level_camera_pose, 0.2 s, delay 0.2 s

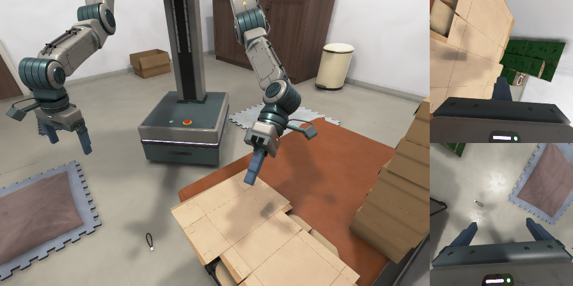R -437 352 521, -13 99 3, -94 -14 32, 110. L 64 357 360, -42 65 -64, -35 -76 -54, 0. Camera 844, -3 58 82, 100 5 0
R391588380487599503406486532110 L516589340458565436465424446000

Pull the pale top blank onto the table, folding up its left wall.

R391600380487599503406486532110 L516602340
